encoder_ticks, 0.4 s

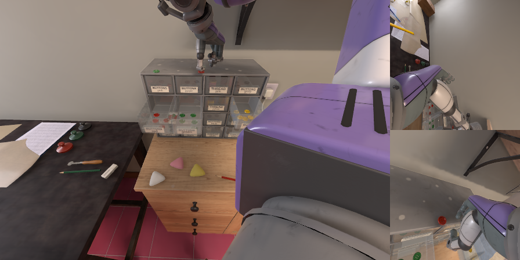R joints 3 135 16 106 -84 92 -68, 406 -426 352, -1 -4 -100, 7 -100 3, 17, tips 17 24 107, 17 69 108, 6 44 74, -10 40 66. L joints 109 51 -20 140 -99 84 -18, 316 72 598, 30 -95 10, -91 -25 34, 96, tips 15 12 123, 21 -106 124, 4 -106 125, -13 -107 122. Torso joints 502. Camera 103 -59 498, 52 -53 -67, -71 -71 0
2084,3589,2226,3250,1093,3093,1270,17,17,24,107,17,69,108,6,44,74,-10,40,66,3286,2627,1817,3636,919,3003,1841,96,15,12,123,21,-106,124,4,-106,125,-13,-107,122,502

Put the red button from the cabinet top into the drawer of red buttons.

2010,3594,2286,3198,1082,3094,1269,17,17,25,107,17,69,108,6,44,74,-10,40,66,3284,2628,1819,3636,920,3001,1839,96,15,12,123,21,-106,124,4,-106,125,-13,-107,122,502
